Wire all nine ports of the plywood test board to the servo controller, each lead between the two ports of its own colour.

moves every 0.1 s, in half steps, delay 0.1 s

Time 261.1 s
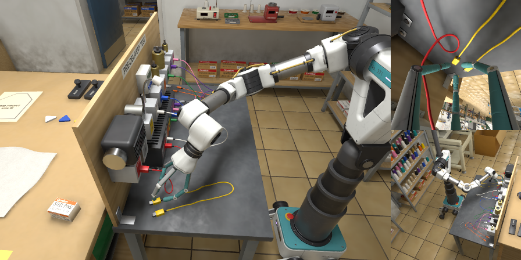C540 R472673369447582479536500407034t500477700i520512700m480511700e556613461

R498538501
R500534500
R502522499
Ri505501501
Ri508502503
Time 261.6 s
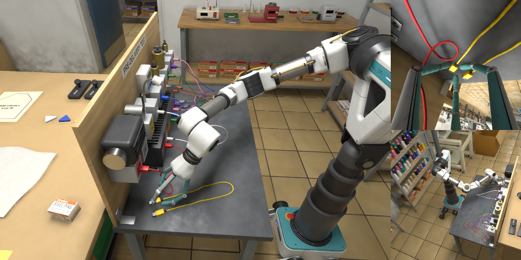C540 R471679369447582479536500407030t500477700i514510697m480511700e557616460

Rt500503500i504500503m503499500
Rt500505500i502498503m505498500
Rt500505500i501498502m504497500
Rt500505500i501498502m504497500
Rt500501500i505500502m504497500
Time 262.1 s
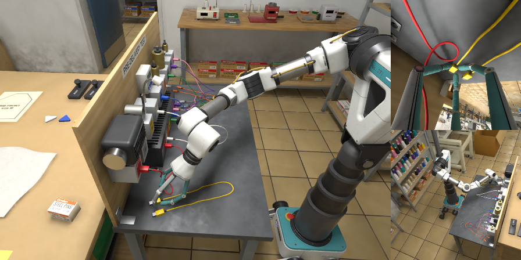C540 R471680369447582479536500407021t500481700i510508698m484509700e557617460

Rm505498500
Rm505498500
Rm505497500
Rt500510497i494493498m510494496
Rt500520493i482487492m521487489
Rt500527489i473482486m530482483
